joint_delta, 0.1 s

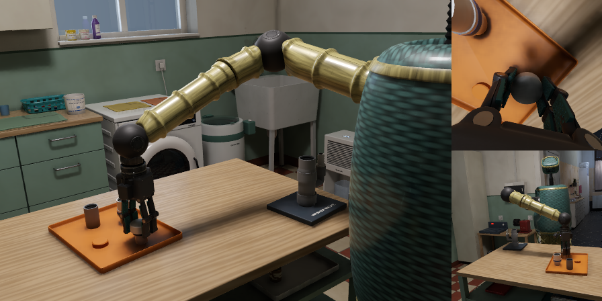R joints 106 19 62 96 104 67 -25, 742 43 50, 0 0 -100, -100 -8 0, 49. Torso joints 616. Base. Camera -33 770 561, 54 -79 -29, -83 -55 -4

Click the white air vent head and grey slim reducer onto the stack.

R503500502501502502500490 B500500500
